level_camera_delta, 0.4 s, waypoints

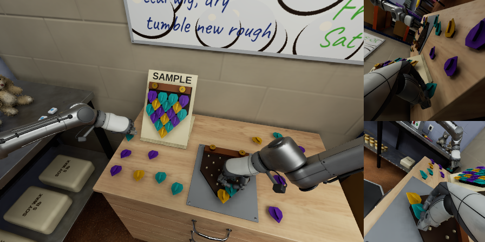R 174 606 295, 2 100 -6, -95 3 31, 0, tips 18 39 121, 20 59 122, 7 49 68, -11 47 60. L -231 592 538, 14 87 48, -98 7 16, 0, tips 18 -40 122, 19 -58 123, 7 -48 68, -11 -46 61. Base. Camera 637, 0 69 72, 100 0 0

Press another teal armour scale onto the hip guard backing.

R505480500500500500501t500499500i499503500m500499502r500499502 L560470460490501503500t501489496i502509495m500500500r500499500 B500500500
